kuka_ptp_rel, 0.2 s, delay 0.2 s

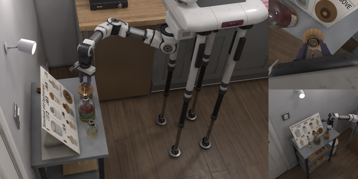R joints 26 104 -79 81 -79 97 16, 800 173 145, 8 7 -99, 67 -74 0, 42. Torso joints 560. Base. Camera 941 1514 1488, -21 -66 -72, -96 27 4

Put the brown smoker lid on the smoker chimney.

PTP_REL {A1 1.60, A2 0.18, A3 0.67, A4 -1.36, A5 -0.83, A6 -1.09, A7 -1.64}
